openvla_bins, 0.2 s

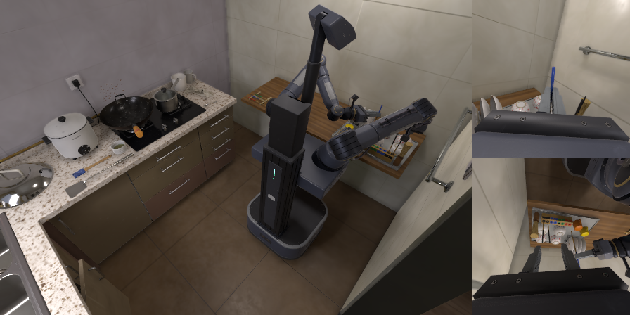R 734 -115 1100, 30 24 92, -87 -33 37, 40. L 741 -229 1306, 100 2 2, 0 61 -79, 4. Base. Camera 1782, -3 -70 -72

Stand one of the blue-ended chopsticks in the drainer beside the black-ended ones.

128 128 128 128 128 128 93 145 152 107 147 148 135 0 128 128 128
